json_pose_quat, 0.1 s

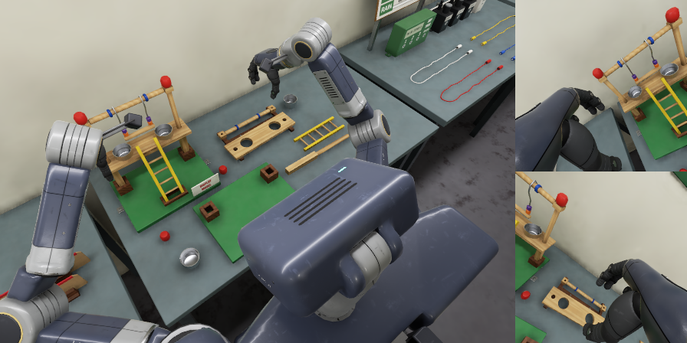R 560 -289 375, 9 1 -100, 99 5 10, 62, tips 15 7 124, 24 82 125, 6 86 125, -10 40 66, -21 39 60. L 564 176 389, 13 1 -99, -99 -3 -13, 78, tips 15 0 124, 24 -91 125, 6 -94 125, -10 -41 67, -21 -39 60. Base. Camera -3 152 951, 47 -35 -81, -60 -80 -1
{"right": {"position": [0.560, -0.289, 0.375], "rotation": [0.030, 0.687, 0.725, 0.037], "gripper": 0.062, "thumb": [0.015, 0.007, 0.124], "index": [0.024, 0.082, 0.125], "middle": [0.006, 0.086, 0.125], "ring": [-0.010, 0.040, 0.066], "little": [-0.021, 0.039, 0.060]}, "left": {"position": [0.564, 0.176, 0.389], "rotation": [0.049, -0.716, 0.695, -0.043], "gripper": 0.078, "thumb": [0.015, 0.000, 0.124], "index": [0.024, -0.091, 0.125], "middle": [0.006, -0.094, 0.125], "ring": [-0.010, -0.041, 0.067], "little": [-0.021, -0.039, 0.060]}, "base": [0.000, 0.000, 0.000]}

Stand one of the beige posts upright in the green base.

{"right": {"position": [0.544, -0.323, 0.326], "rotation": [0.038, 0.682, 0.728, 0.051], "gripper": 0.041, "thumb": [0.015, 0.019, 0.124], "index": [0.024, 0.074, 0.125], "middle": [0.006, 0.075, 0.125], "little": [-0.021, 0.039, 0.061]}, "left": {"position": [0.545, 0.163, 0.334], "rotation": [0.056, -0.718, 0.692, -0.052], "gripper": 0.073, "thumb": [0.015, -0.005, 0.124], "index": [0.024, -0.090, 0.125], "middle": [0.006, -0.091, 0.125], "ring": [-0.010, -0.041, 0.066], "little": [-0.021, -0.039, 0.059]}}
